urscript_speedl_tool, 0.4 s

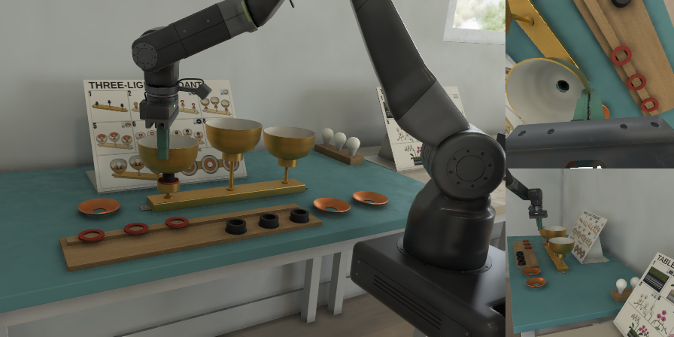R -177 267 962, 0 99 12, -3 12 -99, 2. Base. Camera 416, 2 29 96, 100 -6 0

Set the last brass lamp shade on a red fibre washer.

speedl(in_tool([0.002, 0.004, 0.035, 0.00, 0.00, 0.00]), a=5)
rq_move(248)
set_base([0.000, 0.000, 0.000])
